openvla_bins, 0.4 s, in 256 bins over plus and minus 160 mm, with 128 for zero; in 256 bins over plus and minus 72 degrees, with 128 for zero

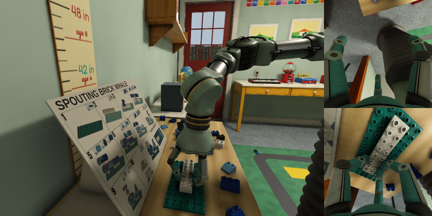R 78 188 461, -5 96 26, 98 10 -17, 22, tips 0 -31 147, 7 10 142, -10 10 142. L 328 -55 235, 0 96 27, -11 -27 96, 142, tips 0 82 147, 71 -41 147, -71 -41 147. Base. Camera 334, 0 -96 -27

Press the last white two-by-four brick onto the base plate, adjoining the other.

128 132 129 128 128 128 13 128 128 128 128 128 128 128 128 128 128 128 128 128 128 128 255 128 128 128 128 128 128 128 128 128 128 128 128
